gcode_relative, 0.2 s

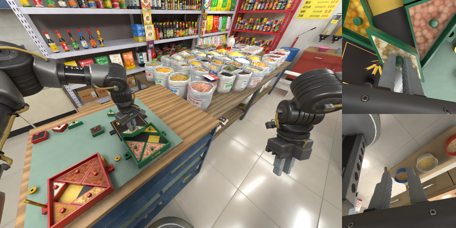R 301 -379 170, -40 -8 -91, 18 -98 0, 24. L 541 204 117, 0 1 -100, -81 58 1, 12. Base. Camera 134 -1 572, 75 0 -66, 0 -100 0

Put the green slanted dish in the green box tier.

T2 G91 G1 X-0.1 Y-7.8 Z-3.5 A0.0 B0.0 C0.0 S0.3
